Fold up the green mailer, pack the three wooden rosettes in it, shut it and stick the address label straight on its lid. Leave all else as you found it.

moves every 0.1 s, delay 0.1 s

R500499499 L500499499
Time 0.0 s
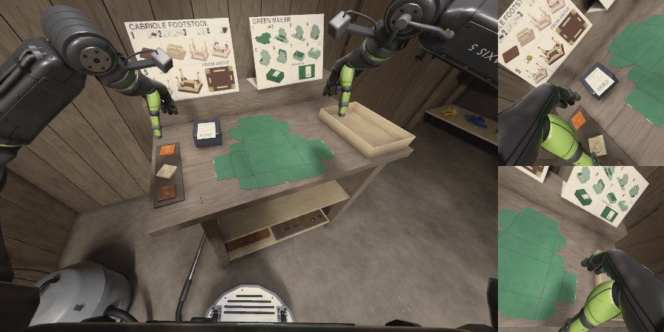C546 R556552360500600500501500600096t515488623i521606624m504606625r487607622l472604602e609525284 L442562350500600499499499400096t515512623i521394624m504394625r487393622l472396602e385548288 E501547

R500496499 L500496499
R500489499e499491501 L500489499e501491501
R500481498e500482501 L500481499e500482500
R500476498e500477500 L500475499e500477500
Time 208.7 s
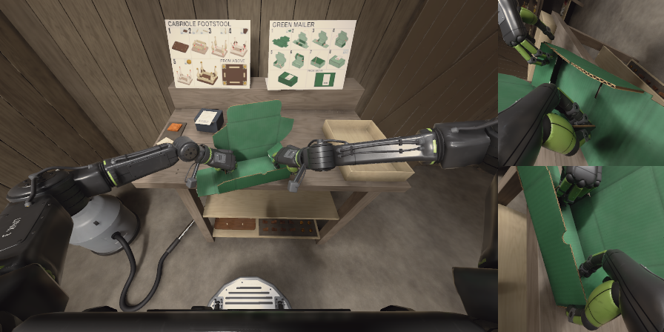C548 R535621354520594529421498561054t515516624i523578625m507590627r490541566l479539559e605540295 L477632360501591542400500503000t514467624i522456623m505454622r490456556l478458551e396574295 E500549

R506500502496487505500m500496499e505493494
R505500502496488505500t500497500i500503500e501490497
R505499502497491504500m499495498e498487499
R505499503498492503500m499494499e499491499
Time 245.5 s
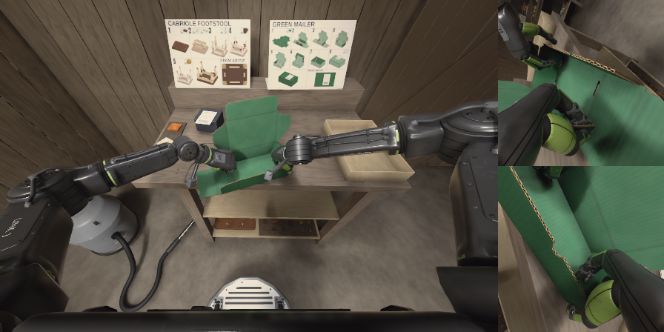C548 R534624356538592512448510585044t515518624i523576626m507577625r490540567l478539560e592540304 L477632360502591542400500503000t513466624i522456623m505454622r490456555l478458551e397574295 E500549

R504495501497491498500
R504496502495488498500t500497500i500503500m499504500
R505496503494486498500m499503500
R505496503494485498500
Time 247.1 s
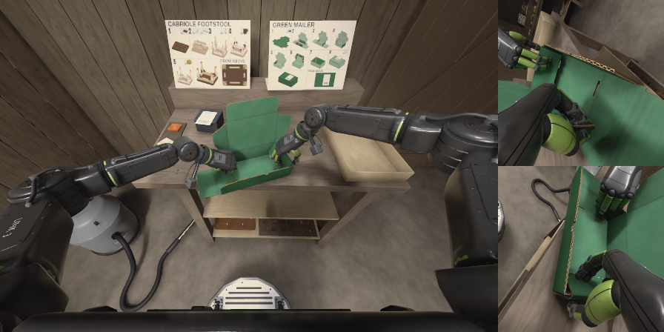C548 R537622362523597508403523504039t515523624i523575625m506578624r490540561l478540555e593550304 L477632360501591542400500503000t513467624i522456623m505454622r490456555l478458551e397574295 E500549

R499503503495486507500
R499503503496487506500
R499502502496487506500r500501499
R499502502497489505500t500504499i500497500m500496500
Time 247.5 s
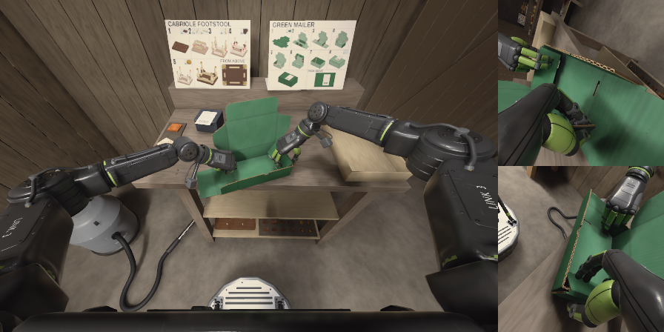C548 R536623363511599504402511481039t515523624i523575625m506578624r490541560l478541554e589556307 L477632360501591542400500503000t513467624i522456623m505454622r490456555l478458551e397574295 E500549

R499502501498493503500
Rt500503500i500497500
Rt500502500i500497500m500498500
Rt500502500i500497500
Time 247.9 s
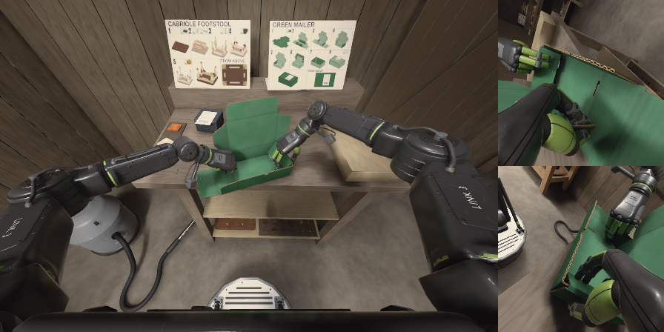C548 R536624364506600502404506473033t516526623i523573625m506574624r490541559l478541554e586558308 L477632360501591542400500503000t513467624i522456623m505454622r490456555l478458551e397574295 E500549

Rt500503500i500497500m500498500
Ri500497500
Rt500504500i500496500m500498500
R500499501t500505499i500495499m500497500
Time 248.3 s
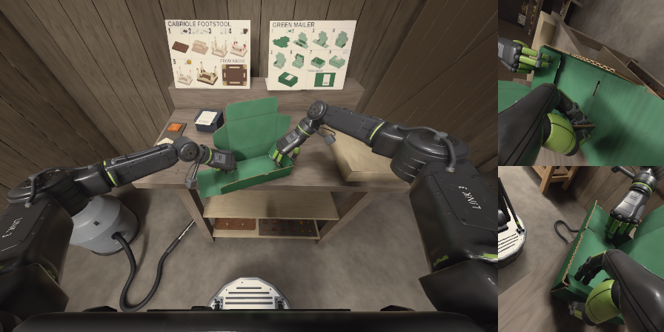C548 R536624364506600502404507473030t516527624i524571625m506573624r490541559l478541554e586558308 L477632360501591542400500503000t513467624i522456623m505454622r490456555l478458551e397574295 E500549

Rt500507499i500494499m500496500r500501499l501500499
Rt500508498i499494499m500496499r500501498l501501498
Rt500508498m500496499r500501498
Rt500508498i499496499r500501498l500501498
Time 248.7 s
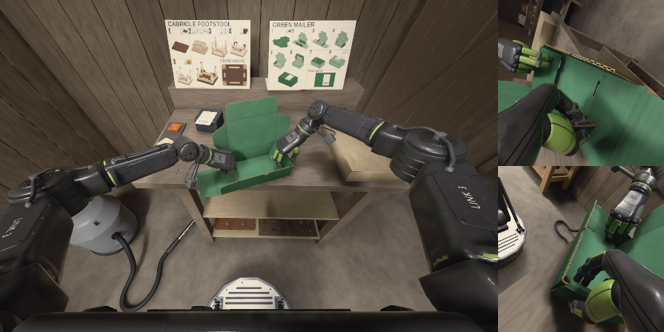C548 R536624364506600502404507473023t516530623i523567625m506568624r490542558l479541552e586558308 L477632360501591542400500503000t514467624i522456623m505454622r490456555l478458551e396574295 E500549

hold
hold
Ri500497500m500498500
Rt500511497i500495499m500497499 L499508498
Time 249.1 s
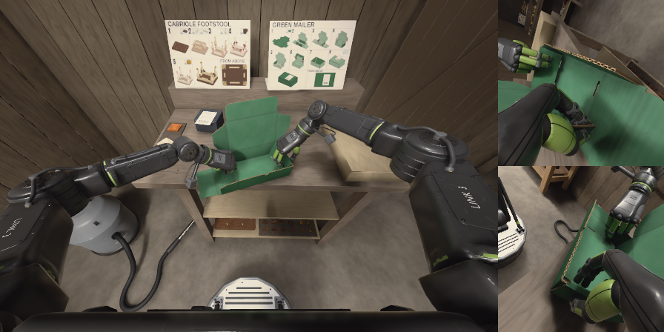C548 R536624364506600502404507473020t516531623i523566624m506567624r490543556l478542551e586558308 L477632360502591542400500503000t514467624i522456623m505454622r490456555l478458551e396574295 E500549

L499505498
Rt500510498m500497500 L500502498
Rt499507499i500497500m500499501 L500499499
R499499499t501517494i499492498m500494498l500499501 L500498499
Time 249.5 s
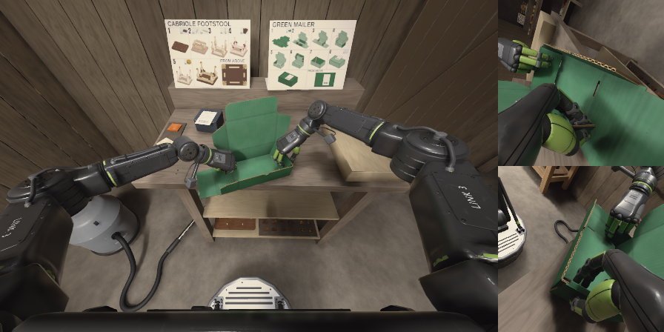C548 R536624364506600502404507473018t516532623i523564624m506566624r490543556l478542551e586558307 L477632359501591541400500503000t514466623i522456623m505454622r490456555l478458551e396574294 E500549

R500500499500500502500t501520492i499491497m500493497r500500501
R501500499500500503500t501522492i499489497m500491497r500499502l501499502
R502500499499500503500i499489497m500491497 Li494518490
R502500499499500502500i498488497m500490497 L501499498
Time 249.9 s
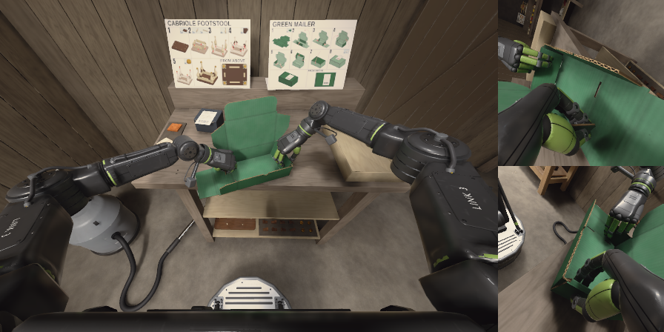C548 R537624364503600501404504473013t516536623i524563625m506564624r490542558l479541553e587559307 L477632359501591541400500503000t514466623i522455624m505454622r490456556l478458551e397574294 E500549

R502500499499500502500t501521492i498486496m499488496
R502500499499500503500t501522491i498485495m499488495
R502500499t502524490i498485495m499487495
R502500499500500502500t502525489i497484494m500486494
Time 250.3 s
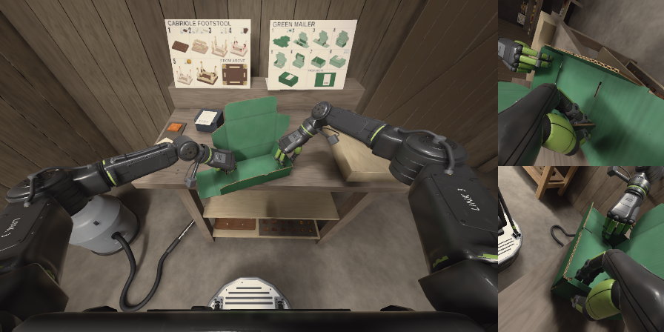C548 R537624364499600500404499473012t516537623i524563625m506564624r490542558l479541553e587560307 L477632359501591541400500503000t514466623i523455624m505454622r490456556l478458551e397574294 E500549

R502499499499500502500
R501499499499500502500t503526488i498483494m499485493
R500499499500500501500
Rt503528487i498482493m499484493r500501499l500501499
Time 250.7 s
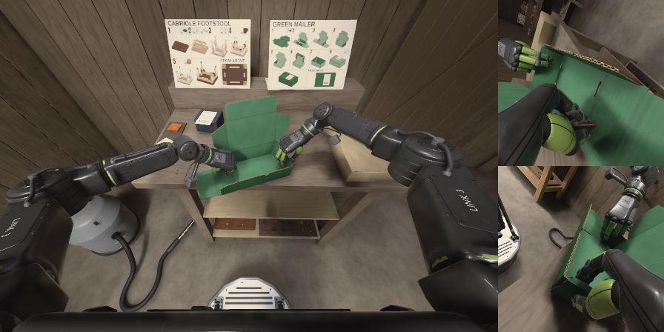C548 R538624364497600499404496473011t516537623i524563625m506564624r490542558l479541553e587561306 L477632359501591541400500503000t514466623i523455624m505454622r490456556l478458551e397574294 E500549

Rt503529486m500484492
hold
Rt504531484i496481492m499483491
hold
Rt504532483i496480492m499482491r499500499
hold
R500498498t504533482i497479491m499481490l500500499
